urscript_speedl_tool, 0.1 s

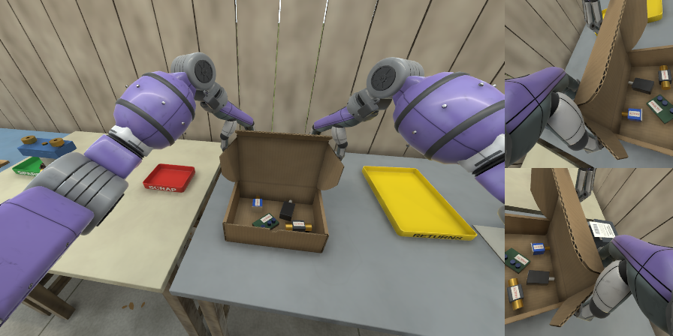R 189 302 444, 5 100 -8, -66 10 75, 56, tips 14 11 125, 21 82 126, 4 82 125, -13 82 121. L -39 302 477, -8 99 -7, -83 -10 -54, 56, tips 14 -11 124, 21 -82 125, 4 -82 125, -12 -83 122. Base. Head 8 37. Camera 1281, 0 61 79, 100 0 0

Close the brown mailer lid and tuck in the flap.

speedl(in_tool([0.081, 0.006, 0.018, -0.19, 0.42, 0.21]), a=5) # right
rq_move(108) # right
set_thumb([0.000, 0.000, 0.000]) # right
set_index([0.000, 0.000, 0.000]) # right
set_middle([0.000, 0.000, 0.000]) # right
set_ring([0.000, 0.000, 0.000]) # right
speedl(in_tool([0.080, -0.008, 0.014, 0.22, 0.47, -0.12]), a=5) # left
rq_move(109) # left
set_thumb([0.000, 0.000, 0.000]) # left
set_index([0.000, 0.000, 0.000]) # left
set_middle([0.000, 0.000, 0.000]) # left
set_ring([0.000, 0.000, 0.000]) # left
set_base([0.000, 0.000, 0.00])
set_head([0.00, 0.00])
